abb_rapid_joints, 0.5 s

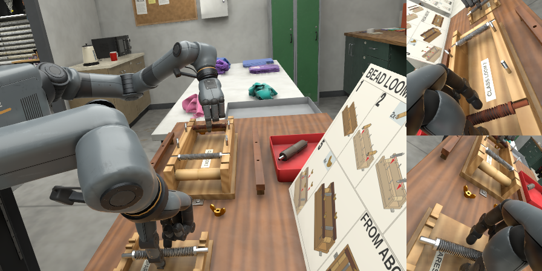R joints 45 82 -39 99 119 -71 -55, 549 -304 35, -1 0 -100, 22 98 -1, 15, tips 17 24 123, 25 68 125, 6 44 75, -13 40 66. L joints 45 60 -25 102 96 -81 -31, 581 195 76, 0 1 -100, -29 96 1, 14, tips 17 -25 124, 25 -67 125, 6 -44 75, -13 -40 66. Torso joints 543. Camera 686 -702 370, -14 93 -34, 99 11 -10
T_ROB_R: MoveAbsJ [45.1,82.0,-39.1,99.3,118.8,-71.0,-54.5], vmax, fine, tool0;
T_ROB_R: g_MoveTo 15.0;
T_ROB_R: Set_thumb [17.1,24.5,123.2];
T_ROB_R: Set_index [25.4,67.8,125.1];
T_ROB_R: Set_middle [5.6,44.0,74.7];
T_ROB_R: Set_ring [-13.1,40.1,66.4];
T_ROB_L: MoveAbsJ [45.3,59.8,-25.3,102.3,95.7,-81.3,-30.9], vmax, fine, tool0;
T_ROB_L: g_MoveTo 14.2;
T_ROB_L: Set_thumb [16.6,-24.9,123.9];
T_ROB_L: Set_index [25.3,-67.2,125.1];
T_ROB_L: Set_middle [5.6,-43.9,74.7];
T_ROB_L: Set_ring [-13.1,-40.1,66.5];
Set_torso [543.1];

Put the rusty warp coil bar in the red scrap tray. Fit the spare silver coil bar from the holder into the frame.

T_ROB_R: g_MoveTo 3.1;
T_ROB_R: Set_thumb [17.2,31.4,123.9];
T_ROB_R: Set_index [24.9,56.4,125.2];
T_ROB_R: Set_middle [5.6,44.2,73.8];
T_ROB_R: Set_ring [-13.3,39.9,66.0];
T_ROB_L: g_MoveTo 0.0;
T_ROB_L: Set_thumb [16.6,-34.0,124.0];
T_ROB_L: Set_index [23.9,-56.7,125.2];
T_ROB_L: Set_middle [5.6,-43.7,74.6];
T_ROB_L: Set_ring [-13.1,-40.0,66.5];
